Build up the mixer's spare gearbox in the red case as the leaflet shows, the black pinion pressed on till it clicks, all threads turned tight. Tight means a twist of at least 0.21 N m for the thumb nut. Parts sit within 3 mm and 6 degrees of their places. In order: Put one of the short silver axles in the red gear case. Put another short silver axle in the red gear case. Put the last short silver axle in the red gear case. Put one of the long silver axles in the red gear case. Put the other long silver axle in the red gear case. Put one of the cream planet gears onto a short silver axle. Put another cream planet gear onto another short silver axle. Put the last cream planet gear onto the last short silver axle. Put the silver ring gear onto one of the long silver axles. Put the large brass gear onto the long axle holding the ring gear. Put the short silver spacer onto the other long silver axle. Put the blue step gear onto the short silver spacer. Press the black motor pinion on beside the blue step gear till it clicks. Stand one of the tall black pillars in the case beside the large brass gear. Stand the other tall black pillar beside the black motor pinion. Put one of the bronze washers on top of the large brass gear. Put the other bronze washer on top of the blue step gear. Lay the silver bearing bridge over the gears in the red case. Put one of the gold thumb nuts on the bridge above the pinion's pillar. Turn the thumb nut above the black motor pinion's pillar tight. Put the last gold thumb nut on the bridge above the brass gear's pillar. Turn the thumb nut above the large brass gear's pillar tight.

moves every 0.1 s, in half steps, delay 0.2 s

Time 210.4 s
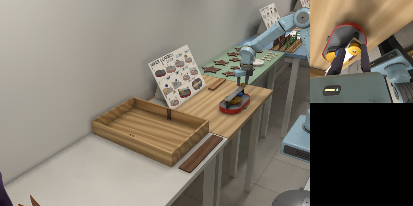C527 R626691669500600500596500528040e684591638

hold
hold
hold
hold
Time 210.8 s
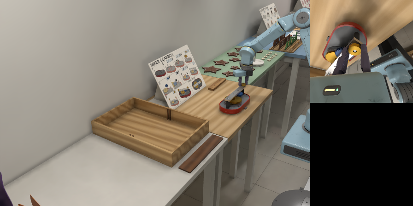C527 R626691669500600500596500528029e683591638

R501500497500514500500
R501500495500538500500
R501500490500566500500
R500500488500590500500
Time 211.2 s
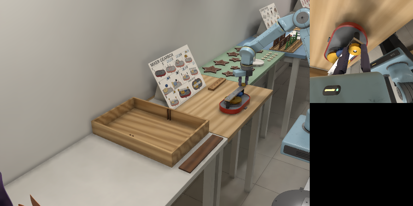C527 R626691668500600500599500515029e683590637

R497500488500600500500
R495500487500606500500
R493500488500604500500
R491500492502604499500
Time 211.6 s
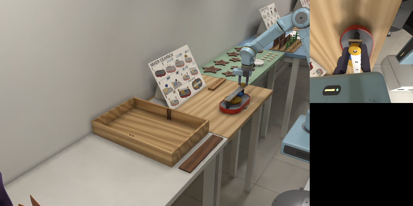C527 R626691666500600500583500444029e679588631

R489500493502606499500
R488500495502608499500
R487500498503610501500
R487500501502610499500
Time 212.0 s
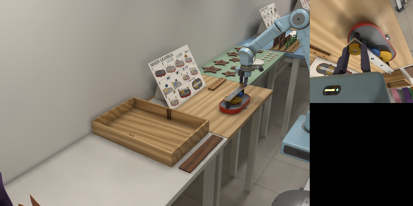C527 R623691664500600500517500401029e673588626

R486500504502610499500
R488500507502610499500
R489500509502610499500
R493500511502612499500
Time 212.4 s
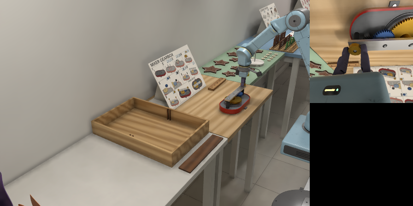C527 R621692665500600500438500422029e667588623

R495500512502608499500
R496500514502610499500
R499500514502612499500
R504500514501610497500
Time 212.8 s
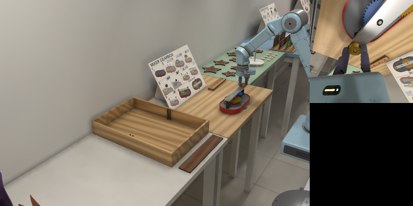C527 R619692667500600500400500495029e662590620

R505500513499610498500
R509500511499608498500
R512500509499610498500
R513500506499610498500
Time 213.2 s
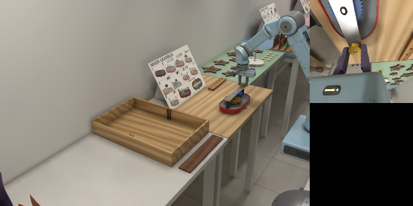C527 R620692670500600500430500572029e657591616

R514500504499612498500
R514500501499612498500
R515500498499610498500
R515500494500610500500
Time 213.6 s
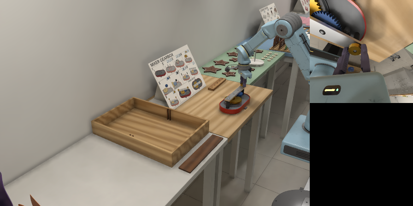C527 R623692671500600500508500600029e651593611

R512500493500606500500
R509500492500592500500
R507500492500578500500
R505500493499564498500
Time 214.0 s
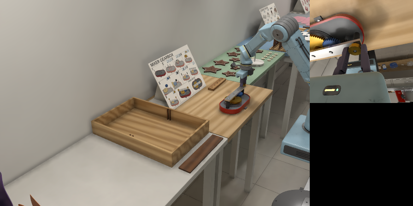C527 R625692670500600500576500565029e645595605

R503498494499552498500
R503500494500544500500
R501500495500538500500
R501500495500532500500e474520478
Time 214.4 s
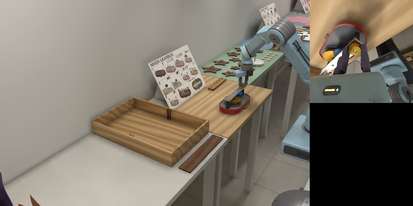C527 R626692669500600500596500528029e641597601

R500498496500526500500e468524477
hold
R500498500500506500500
hold
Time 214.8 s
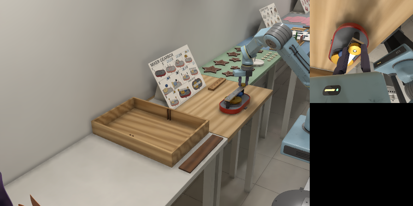C527 R626692668500600500599500511029e636601597

hold
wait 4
R499496498500510500500e485512490
R499496498500518500500e473522481
R499496498500514500500
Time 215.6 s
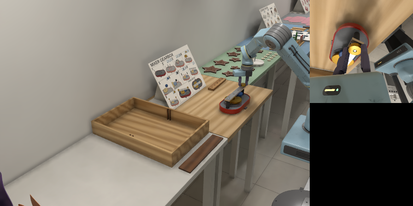C527 R626692668500600500600500509029e635602597

hold
hold
R497496499501510502500e491508492
R497496499501516502500
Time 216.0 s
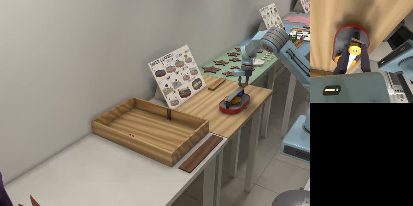C527 R626692668500600500600500502028e633604595

R497496499501512502500
hold
hold
R497496499500500500512
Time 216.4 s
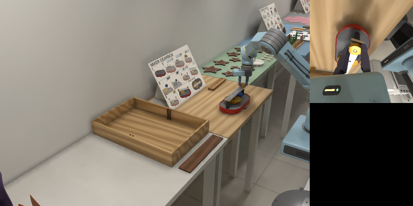C527 R626692667500600500600500494028e631605594

hold
hold
hold
R499498498501498502500e497504495
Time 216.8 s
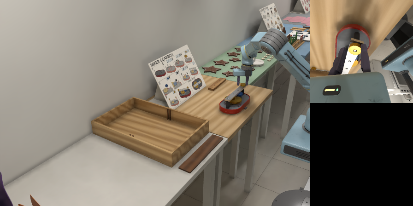C527 R626691667500600500600500494040e631605594

R502498499500494500500e494506494
R503498501500486500500e495506499
R502500503500476500500
R503500505500462500500
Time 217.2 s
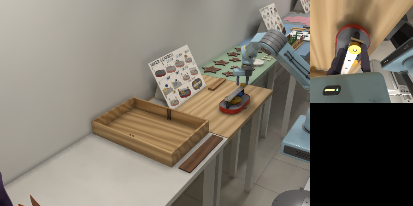C527 R627691667500600500600500498040e630606593

R501500509500450500500
R497500506500448500500
R495500503500456500500
R495498503500472500500
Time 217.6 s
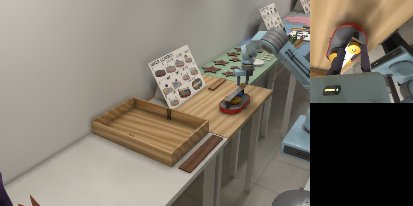C527 R627691669500600500596500528040e634603596

R498500504500488500500
hold
hold
hold
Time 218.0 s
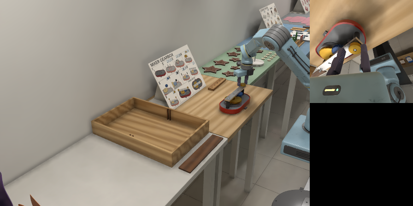C527 R626691669500600500589500545040e635602598

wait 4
R499504498
R499506498499500498480
R499504498
R499502498
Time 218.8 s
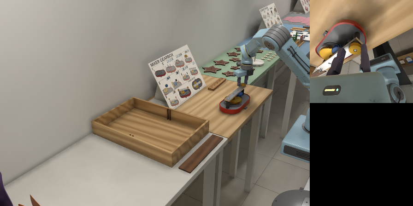C527 R626691669500600500589500545040e635602598

hold
hold
hold
hold
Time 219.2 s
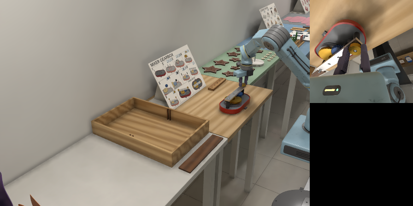C527 R626692669500600500589500545027e635602598

R501500497500508500490
R501500497500516500500
R501500497500520500500
R501500497500520500500
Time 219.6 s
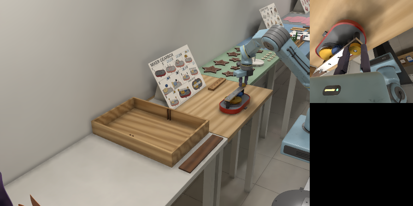C527 R626692669500600500591500541027e634603597

R501500497500516500500
hold
hold
R499500498500504500511
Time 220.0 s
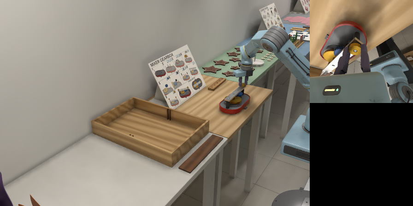C527 R626692669500600500594500534027e633603596

hold
hold
hold
hold
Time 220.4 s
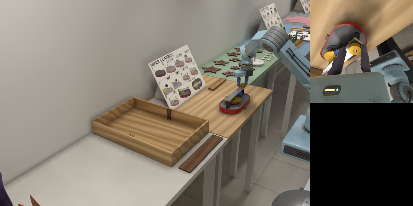C527 R626692669501600500595499532038e633604596

hold
R502500499
R503498501
R503484501
R497470499500498500500
R483468494501490502500
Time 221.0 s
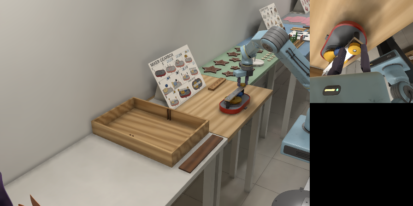C527 R627691669501600500595499532038e634603596

R465476488504482502500
R447486480505474501500
R429494474506468503500
R420500470505466504500
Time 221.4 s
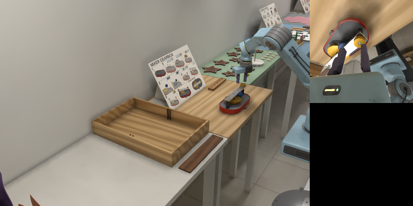C527 R621685667499600502591500541038e636601592

R420500470505464504500
R420500470506464506500
R423500471506466506500
R422500469505466504500
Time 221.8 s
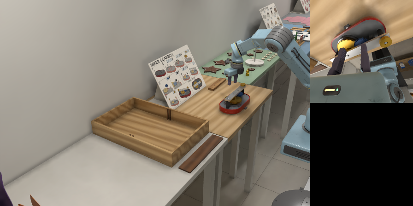C527 R604685660495600505577500564038e634602587

R420500470505464504500
R420500470504464507500
R420500470504466507500
R420500470504466507500
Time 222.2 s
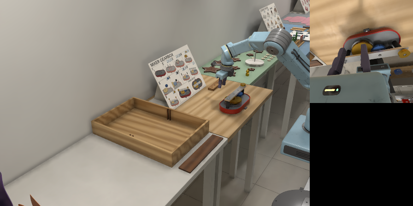C527 R586685653490599507557500582038e631604585

R419500468502464508500
R419500468502464508500
R422502469502466508500
R421504467501464509500
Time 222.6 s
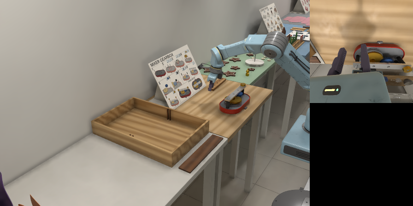C527 R569685646483598506533500594038e628608586

R419504468501464509500
R419506468501464509500
R421512467500464507500
R424514468500466507500
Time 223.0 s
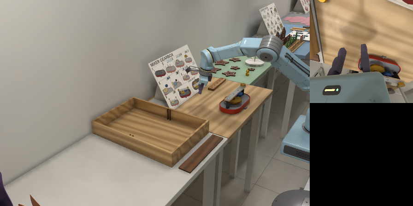C527 R551685639476597501507500600038e623614589

R424518468498466508500
R424524468498464508500
R426530472498464508500
R433540472498466508500
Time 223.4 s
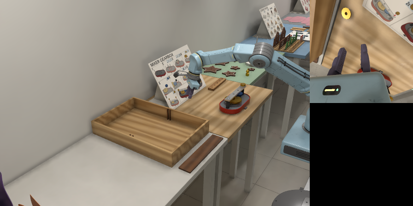C527 R534689632472596493480501598038e616625595

R438548473498466508500
R454556480497468506500
R470558488496472505500
R484546493498480504500
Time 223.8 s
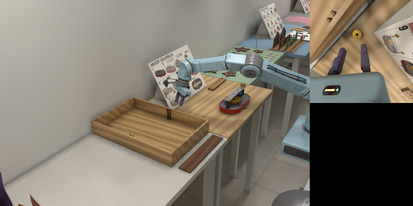C527 R520698626470594484455501589038e609642602

R494530497498486504500
R499512498
hold
hold
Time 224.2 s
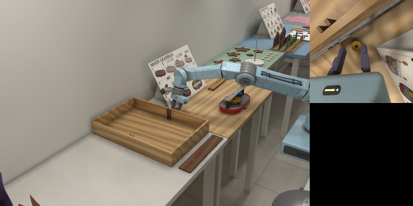C527 R516707624470593478442501582038e607648605

hold
hold
R500514500503500501500
R501526502
R502530499
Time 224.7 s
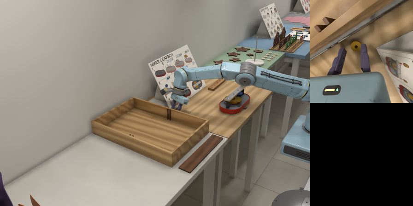C527 R517707624470593478443501582038e607648605

R502524499500498500500
hold
R500504500500500500500
R500500500500500500479
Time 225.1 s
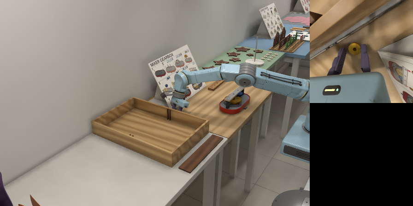C527 R517713624470593479442500581038e606650605

hold
hold
hold
hold
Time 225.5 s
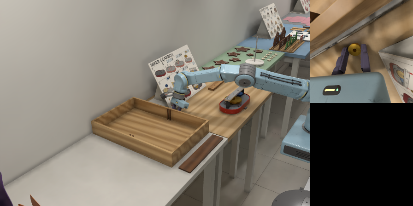C527 R517713624470593479442500581028e606650605

hold
hold
hold
R502480499500496500500
